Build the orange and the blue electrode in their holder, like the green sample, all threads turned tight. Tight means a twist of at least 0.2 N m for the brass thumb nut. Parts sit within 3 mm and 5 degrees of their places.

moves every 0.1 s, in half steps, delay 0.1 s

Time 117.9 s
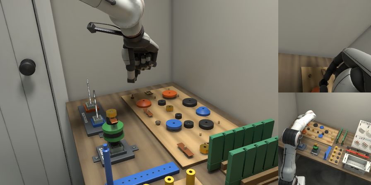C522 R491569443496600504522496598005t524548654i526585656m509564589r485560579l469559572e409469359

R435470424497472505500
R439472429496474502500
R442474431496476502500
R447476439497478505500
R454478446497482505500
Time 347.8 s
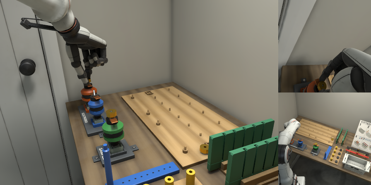C522 R450563441500600504530496595006t515547677i527586678m509563603r486559592l470557583e375460340

hold
Rt503498499i498503500
Rt501496499i498506500
Rt499496500i499505500
Rt493498500i506502500
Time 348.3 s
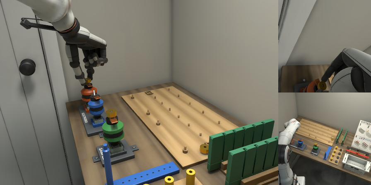C522 R450563441500600504530496595013t522543676i522591678m509563603r486559592l470557583e375460340

Rt485503500i513498500
Rt482508500i516493500
Rt487510500i512491500
Rt496510500i504491499
Rt505510499i497490498
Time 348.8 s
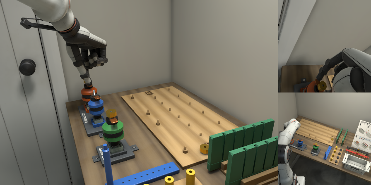C522 R450563441500600504530496595002t502550677i540584678m509563603r486559592l470557583e375460340

Rt509511499i494489497
Rt510506500i496493499
Rt509505500i496494498
Rt510505499i495495498
Rt511505498i494495497
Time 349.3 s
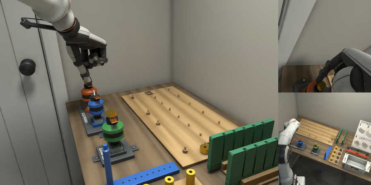C522 R450563441500600504530496595000t506553677i536580678m509563603r486559592l470557583e375460340

Rt512505498i493495497
Rt513506498i493494497
Rt513508497i493493497
Rt512510497i494492497
Rt511511497
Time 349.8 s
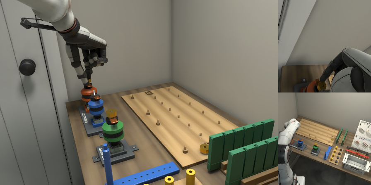C522 R450563441500600504530496595007t516546677i525587678m509563603r486559592l470557583e375460340

Rt505500500i498502500
Rt502497499i499504500
Rt500496499i499505500
Rt496497500i503503500
Rt488500500i510500500
